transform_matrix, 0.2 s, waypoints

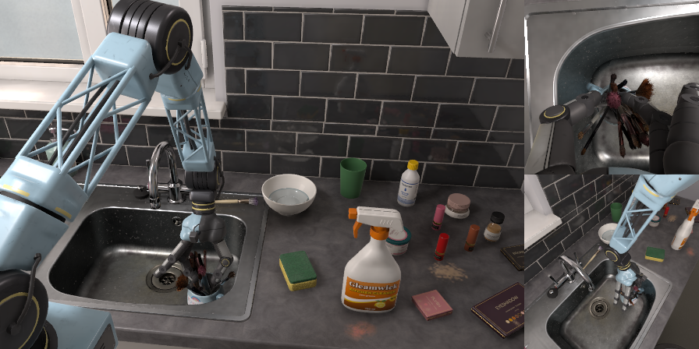R 583 -120 995, -37 -7 -92, -2 100 -7, 34, tips 0 -30 176, 30 119 162, 0 27 178, -30 119 162. Camera -289 -470 1930, 81 18 -55, 21 -98 -1
matrix: -0.927 -0.018 -0.375 0.583 0.008 0.998 -0.067 -0.120 0.375 -0.065 -0.925 0.995; gripper: 0.034; thumb: 0.000 -0.030 0.176; index: 0.030 0.119 0.162; middle: 0.000 0.027 0.178; ring: -0.030 0.119 0.162

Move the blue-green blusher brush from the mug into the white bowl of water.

matrix: -0.927 -0.018 -0.374 0.583 0.008 0.998 -0.067 -0.120 0.374 -0.065 -0.925 0.995; index: 0.030 0.124 0.158; ring: -0.030 0.124 0.158
